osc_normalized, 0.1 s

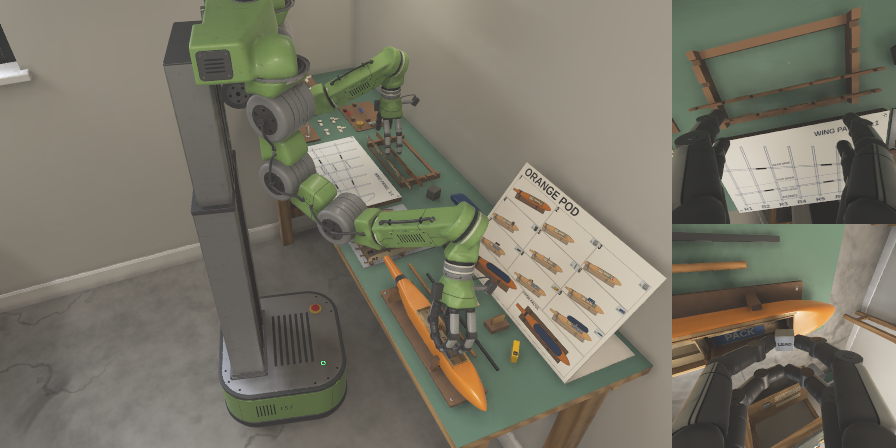R 371 -610 100, -16 -45 -88, 22 -88 42, 16, tips 19 -15 146, 18 17 146, -18 6 143, -18 -6 143. L 418 189 103, 0 0 -100, 0 -100 0, 126, tips 18 74 147, 18 -74 147, -18 -74 147, -18 74 147. Base. Camera 68 -1234 998, 9 75 -65, 99 -14 -2

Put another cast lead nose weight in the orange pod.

[-0.002, -0.005, -0.012, 0.000, 0.000, 0.000, 0.98, 0.000, 0.000, 0.000, 0.000, 0.000, 0.000, 0.000, 0.000, 0.000, 0.000, 0.000, 0.000, 0.000, 0.000, 0.000, 0.000, 0.000, 0.000, -1.00, 0.000, 0.000, 0.000, 0.000, 0.000, 0.000, 0.000, 0.000, 0.000, 0.000, 0.000, 0.000, 0.000, 0.000, 0.000]
